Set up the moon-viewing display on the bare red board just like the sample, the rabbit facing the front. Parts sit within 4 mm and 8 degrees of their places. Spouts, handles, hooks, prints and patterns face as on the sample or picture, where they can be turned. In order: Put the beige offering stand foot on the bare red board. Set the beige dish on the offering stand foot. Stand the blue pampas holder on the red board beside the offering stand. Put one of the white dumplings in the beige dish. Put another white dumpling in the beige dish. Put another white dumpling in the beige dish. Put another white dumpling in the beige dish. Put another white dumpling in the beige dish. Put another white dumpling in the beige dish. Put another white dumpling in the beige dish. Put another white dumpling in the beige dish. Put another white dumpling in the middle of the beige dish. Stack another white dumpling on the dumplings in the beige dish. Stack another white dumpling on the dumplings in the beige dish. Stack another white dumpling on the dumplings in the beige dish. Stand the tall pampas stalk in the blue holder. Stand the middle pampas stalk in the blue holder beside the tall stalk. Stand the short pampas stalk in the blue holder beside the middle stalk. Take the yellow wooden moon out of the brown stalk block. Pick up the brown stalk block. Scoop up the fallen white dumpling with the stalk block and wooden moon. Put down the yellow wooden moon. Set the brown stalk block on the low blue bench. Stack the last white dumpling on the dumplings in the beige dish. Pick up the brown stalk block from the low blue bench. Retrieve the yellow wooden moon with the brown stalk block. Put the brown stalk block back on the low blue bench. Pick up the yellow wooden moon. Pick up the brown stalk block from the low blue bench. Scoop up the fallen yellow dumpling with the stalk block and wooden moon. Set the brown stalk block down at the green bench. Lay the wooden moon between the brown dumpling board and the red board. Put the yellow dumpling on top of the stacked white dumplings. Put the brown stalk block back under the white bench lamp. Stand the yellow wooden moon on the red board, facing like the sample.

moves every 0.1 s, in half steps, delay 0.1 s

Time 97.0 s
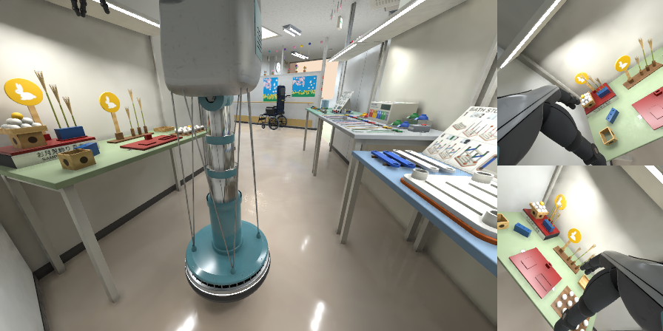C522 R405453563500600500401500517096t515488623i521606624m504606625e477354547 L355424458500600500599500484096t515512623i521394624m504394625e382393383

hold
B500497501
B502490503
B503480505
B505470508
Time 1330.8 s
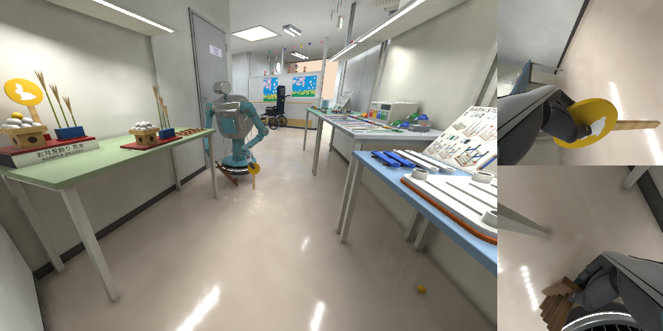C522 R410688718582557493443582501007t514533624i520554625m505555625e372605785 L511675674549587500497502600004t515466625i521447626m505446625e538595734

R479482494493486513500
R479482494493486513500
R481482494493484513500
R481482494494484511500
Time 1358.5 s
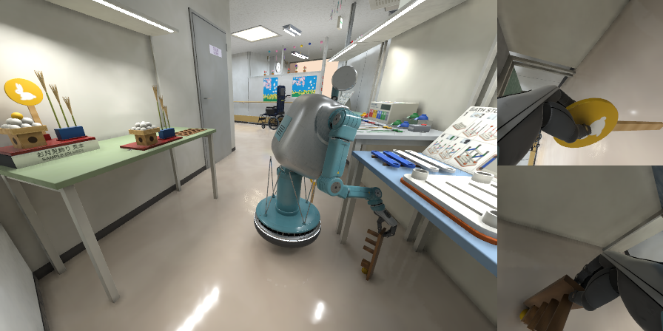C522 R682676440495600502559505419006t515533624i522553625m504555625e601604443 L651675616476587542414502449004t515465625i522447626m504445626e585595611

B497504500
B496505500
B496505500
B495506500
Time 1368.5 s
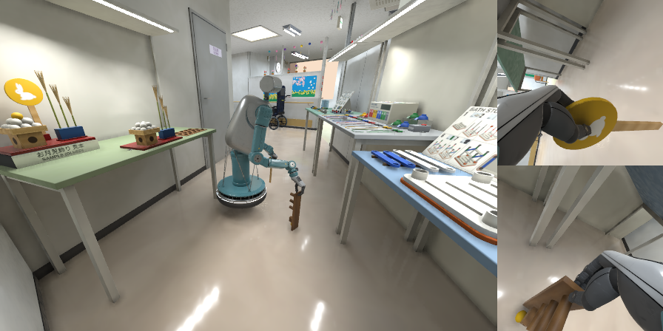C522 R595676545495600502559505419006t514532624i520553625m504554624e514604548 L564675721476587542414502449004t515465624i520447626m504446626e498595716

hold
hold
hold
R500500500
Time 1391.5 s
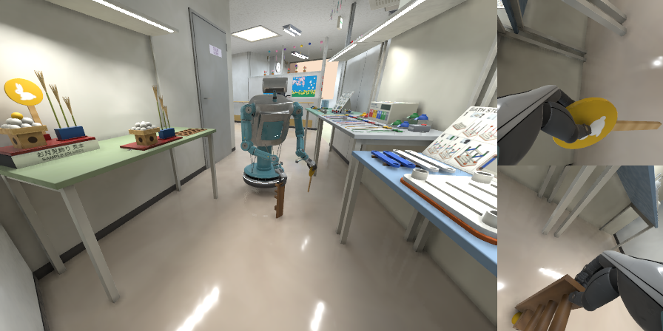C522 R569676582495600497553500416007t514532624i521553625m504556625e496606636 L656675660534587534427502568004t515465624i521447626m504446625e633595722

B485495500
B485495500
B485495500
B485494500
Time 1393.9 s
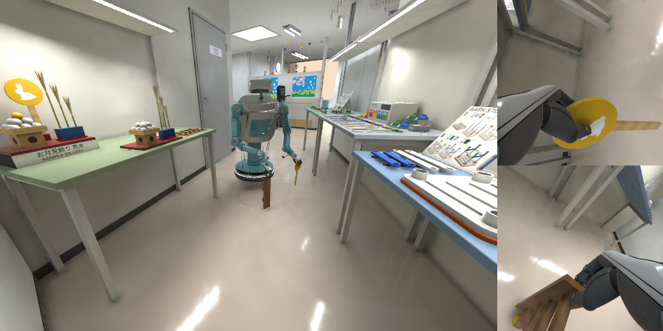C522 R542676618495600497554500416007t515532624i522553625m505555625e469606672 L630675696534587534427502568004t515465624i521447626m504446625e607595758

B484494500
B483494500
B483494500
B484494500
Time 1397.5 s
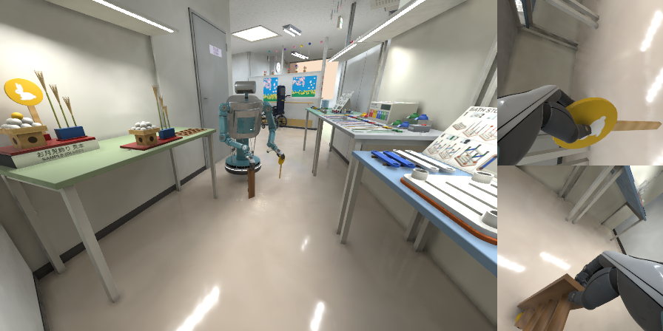C522 R506676665495600497554500416007t515532625i522553625m505555625e433606719 L594675744534587534427502568004t515465624i521447626m504446625e571595806

B491497501
B491497500
B492497499
B492497500
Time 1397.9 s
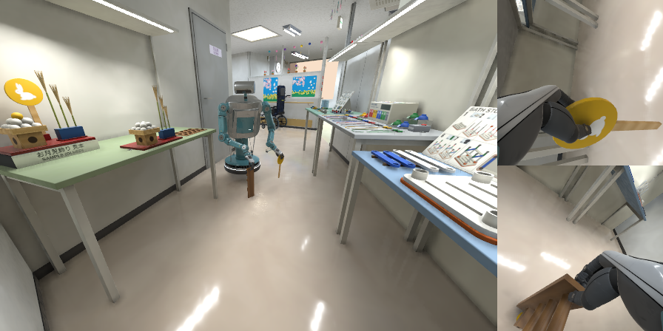C522 R504676669495600497554500416007t515532625i522553625m505555625e431606723 L592675747534587534427502568004t515465624i521447626m504446625e568595809

B493497500
B493497500
B493498500
B494498500
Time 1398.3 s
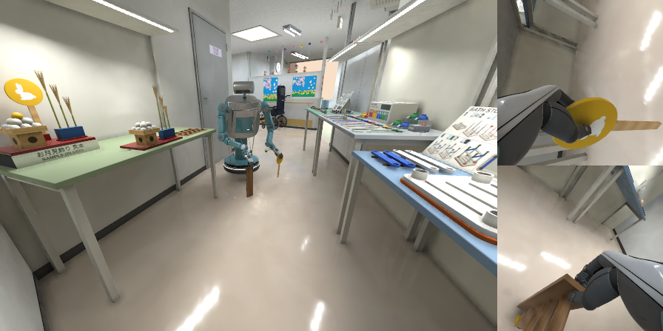C522 R502676671495600497554500416007t515532625i522553625m505555625e429606725 L589675750534587534427502568004t515465624i521447626m504446625e566595812

B494498500
B495498500
B495498500
B495498500
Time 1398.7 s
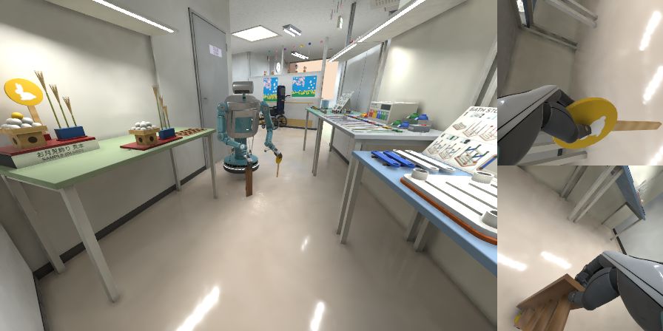C522 R500676673495600497554500416007t515532625i522553625m505555625e427606728 L588675752534587534427502568004t515465624i521447626m504446625e564595814

B495499500
B496499500
B497499500
B497499500
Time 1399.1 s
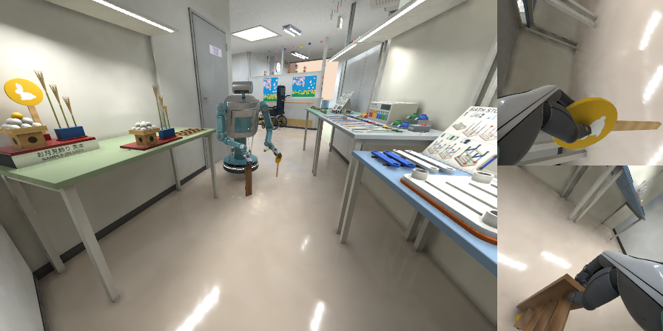C522 R499676675495600497554500416007t515532625i522553625m505555625e426606729 L586675754534587534427502568004t515465624i521447626m504446625e563595816

B497499500
hold
B499499500
B499499500
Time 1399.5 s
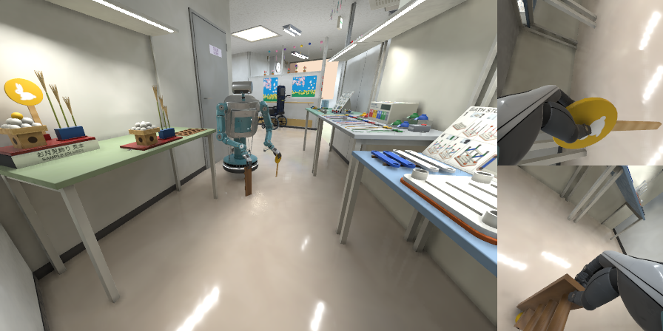C522 R498676676495600497554500416007t515532625i522553625m505555625e425606730 L586675755534587534427502568004t515465624i521447626m504446625e562595817

hold
hold
hold
hold
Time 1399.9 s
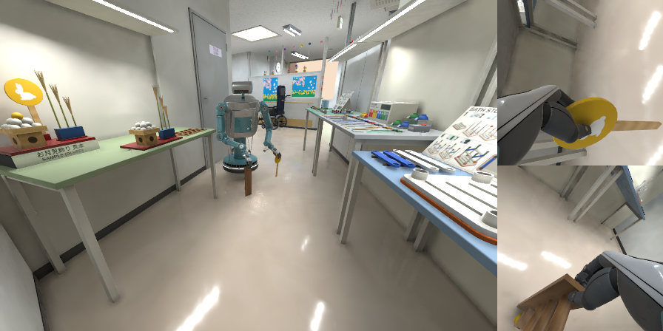C522 R498676676495600497554500416007t515532625i522553625m505555625e425606730 L585675755534587534427502568004t515465624i521447626m504446625e562595817

R500498500500496500500
R502498500500490500500
R502498500500482500500
R502498502500474500500
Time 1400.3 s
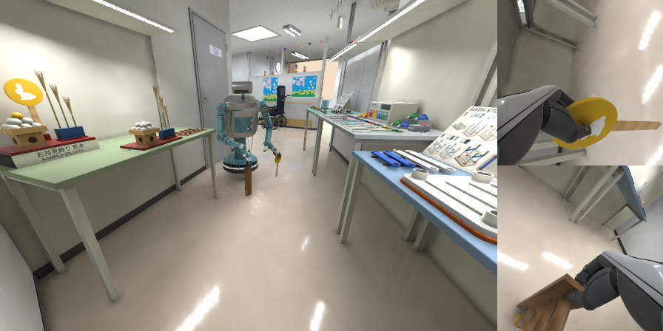C522 R498676676495600496557500418007t515532625i522553625m505555625e424606730 L585675755534587534427502568004t515465624i521447626m504446625e562595817

R504498503500468500500
R505498503500464500500
R505498503502464500500
R504498503502464498500
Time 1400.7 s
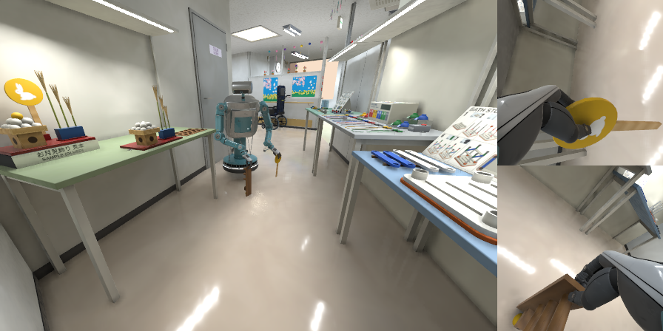C522 R499676677496600495573500432007t515532625i522553625m505555625e420604724 L585675755534587534427502568004t515465624i521447626m504446625e562595817

R504498503500466498500
R502498502500466500500
R502498502502470500500
R500498500502476500500
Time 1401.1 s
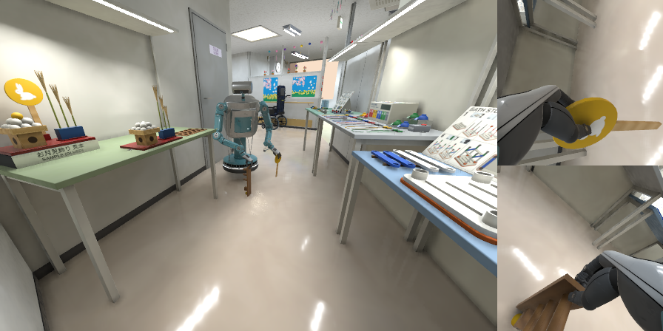C522 R500676678498600494588500453007t515532625i522553625m505555625e417601715 L585675755534587534427502568004t515465624i521447626m504446625e562595817

R498498502500484500500
hold
R495498503
hold
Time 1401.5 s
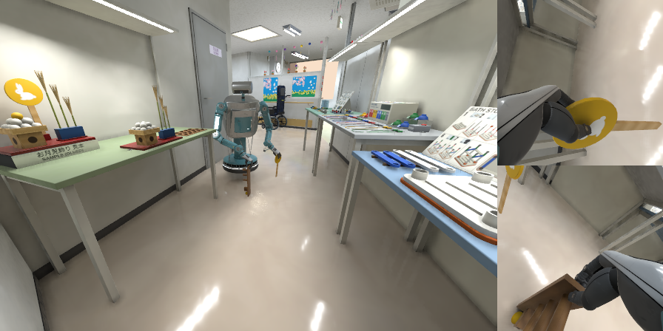C522 R499676678498600494593500464007t515532625i522553625m505555625e415598710 L585675755534587534427502568004t515465624i521447626m504446625e562595817

R496498501
hold
R498498500
R498498500
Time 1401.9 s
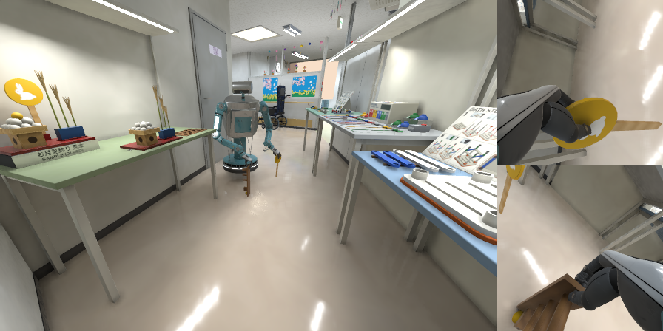C522 R499676678498600495593500464007t515532625i522553625m505555625e415598710 L585675755534587534427502568004t515465624i521447626m504446625e562595817

hold
hold
hold
hold
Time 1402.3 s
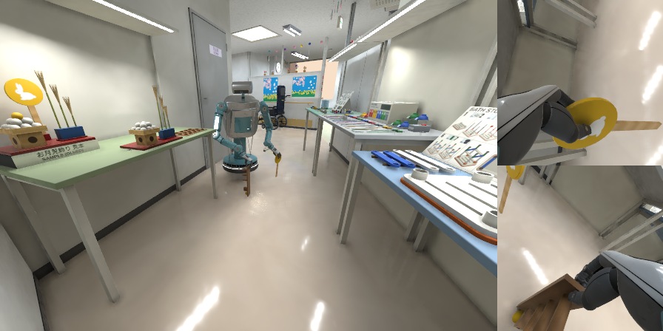C522 R498676678498600495593500464007t515532625i522553625m505555625e414598710 L585675755534587534427502568004t515465624i521447626m504446625e562595817

B499498500
R500498500500498500500 B498497500
B497496500
R500498500500500500500 B497495500
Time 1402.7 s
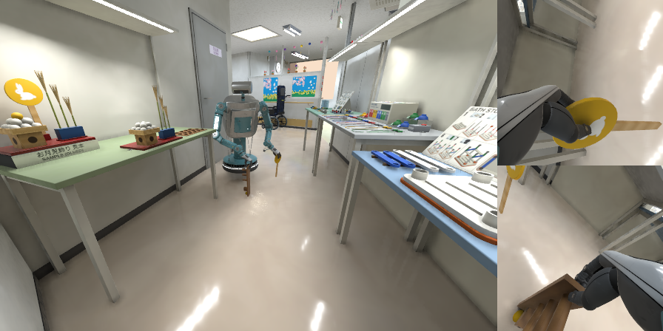C522 R498676678498600495594500465007t515532625i522553625m505555625e414598710 L585675755534587534427502568004t515465624i521447626m504446625e561595817

B496494500
B495493500
B495492500
B494491500
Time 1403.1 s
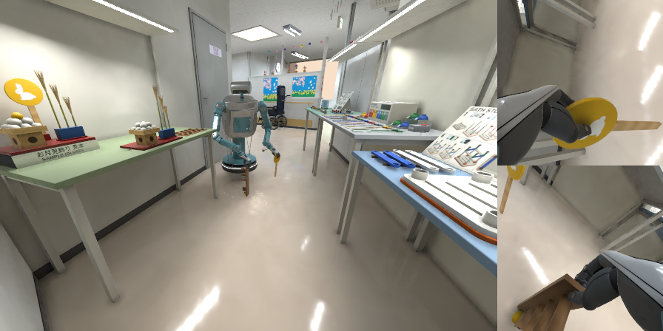C522 R495676679498600495594500465007t515532625i522553625m505555625e411598711 L582675756534587534427502568004t515465624i521447626m504446625e558595818

B493491500
B493490500
B493489500
B492488500
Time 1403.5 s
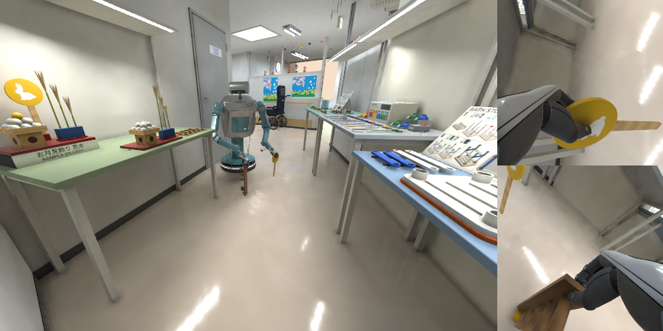C522 R490676681498600495594500465007t515532625i522553625m505555625e406598713 L577675757534587534427502568004t515465624i521447626m504446625e554595819

B492488500
B492487500
B491487500
B491486500
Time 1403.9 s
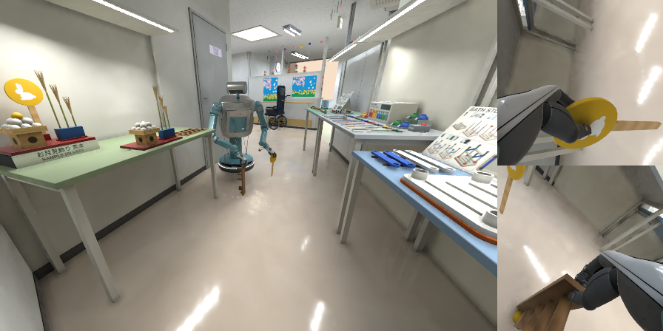C522 R484676682498600495594500465007t515532625i522553625m505555625e400598714 L571675759534587534427502568004t515465624i521447626m504446625e547595821

B491486500
Rt501520493i498489496 B491486500
B491487500
B491487500
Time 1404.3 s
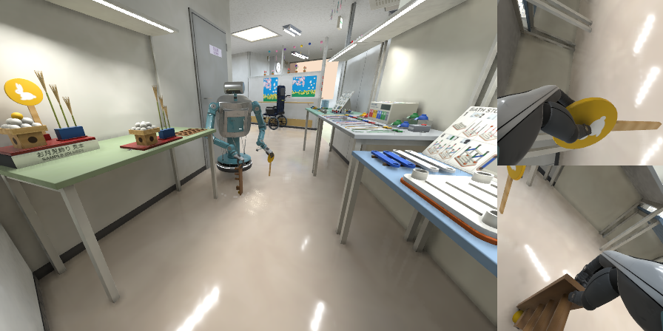C522 R476676684498600495594500465007t515532624i521554625m505555625e392598716 L564675761534587534427502568004t515465624i521447626m504446625e540595823

B491486500
B491486500
B491487500
B491488500
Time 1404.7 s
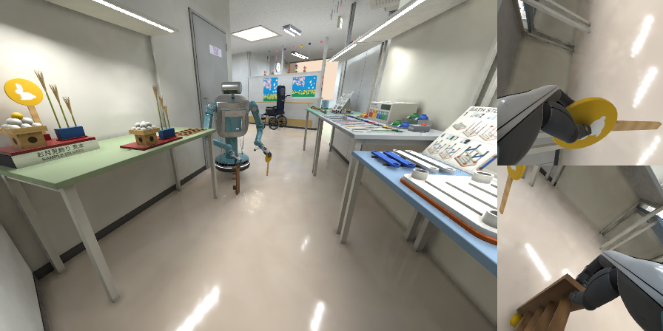C522 R470676686498600495594500465007t514533624i520554626m505555625e385598718 L557675763534587534427502568004t515465624i521447626m504446625e533595825

B492488500
Lt499485495m500505498 B492488500
B493489500
B493490499
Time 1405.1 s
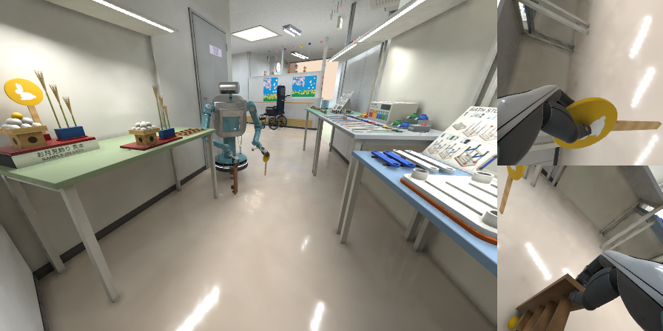C522 R463676688498600495594500465007t514533624i520554626m505555625e379598720 L550675765534587534427502568004t515465624i521447626m504446625e527595827

B494491499
B495492500
B495493501
B495493500
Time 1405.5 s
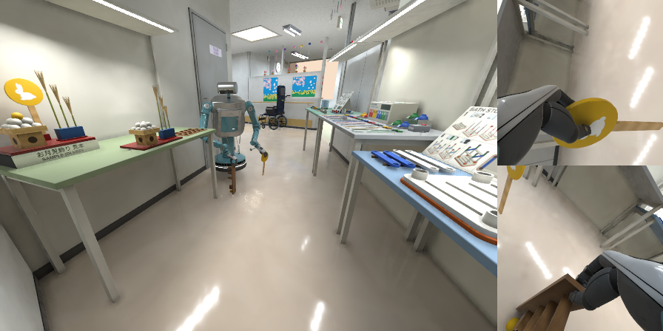C522 R458676689498600495593500465007t514533624i520554626m505555625e374598722 L546675766534587534427502568004t514465624i521447626m504445626e522595828

B496494500
B497496500
B498497500
hold
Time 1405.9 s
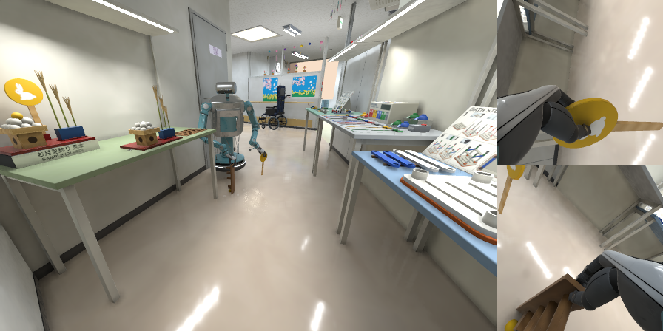C522 R456676690498600495594500465007t514533624i520554626m505555625e372598723 L543675767534587534427502568004t514465624i521447626m504445626e520595829

B500499500
hold
hold
hold
